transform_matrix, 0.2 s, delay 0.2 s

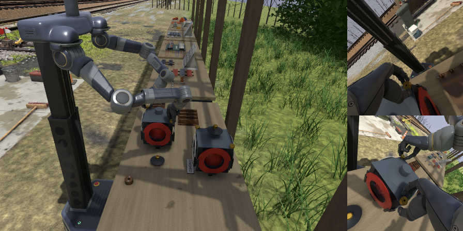R 539 -76 209, 0 1 -100, -38 92 1, 32, tips 15 23 125, 23 70 125, 6 70 125, -10 40 66, -22 39 60. L 382 82 212, 0 -1 -100, 100 9 0, 17, tips 16 -31 124, 24 -64 125, 6 -63 125, -10 -42 56, -22 -41 51. Base. Camera 553 -1158 841, 0 87 -48, 100 3 5
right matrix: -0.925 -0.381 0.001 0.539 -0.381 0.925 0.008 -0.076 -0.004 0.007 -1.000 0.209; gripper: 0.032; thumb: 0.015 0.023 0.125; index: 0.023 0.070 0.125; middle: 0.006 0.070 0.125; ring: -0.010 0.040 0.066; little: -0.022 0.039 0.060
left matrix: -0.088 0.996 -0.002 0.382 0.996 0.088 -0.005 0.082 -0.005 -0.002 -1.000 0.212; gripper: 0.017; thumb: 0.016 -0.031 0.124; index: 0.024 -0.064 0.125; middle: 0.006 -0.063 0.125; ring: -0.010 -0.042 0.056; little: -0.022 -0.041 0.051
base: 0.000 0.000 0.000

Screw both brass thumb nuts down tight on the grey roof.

right matrix: -0.735 -0.678 0.000 0.539 -0.678 0.735 0.007 -0.074 -0.005 0.005 -1.000 0.211; index: 0.023 0.069 0.125; middle: 0.006 0.071 0.124; little: -0.021 0.039 0.060
left matrix: 0.285 0.958 0.000 0.381 0.958 -0.285 -0.002 0.082 -0.002 0.001 -1.000 0.212; gripper: 0.003; thumb: 0.016 -0.051 0.117; index: 0.022 -0.052 0.121; middle: 0.005 -0.054 0.121; ring: -0.011 -0.042 0.056; little: -0.022 -0.042 0.051
